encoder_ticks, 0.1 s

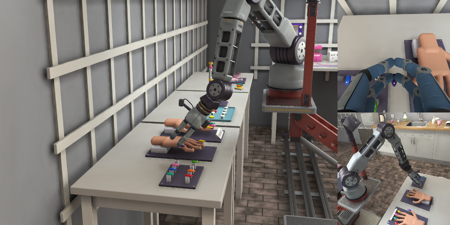R joints -59 49 115 79 -34 65, 643 415 102, 63 0 -77, 0 -100 0, 0, tips 18 -5 146, 18 8 146, -18 8 148, -18 -8 148. Torso joints 500. Camera 324 1876 606, 23 -94 -26, -97 -23 -2
1378,2605,3362,2944,1665,2790,0,18,-5,146,18,8,146,-18,8,148,-18,-8,148,500

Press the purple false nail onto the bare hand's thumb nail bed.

1418,2581,3452,2811,1654,2906,0,18,-1,145,18,4,144,-18,0,145,-18,0,145,500
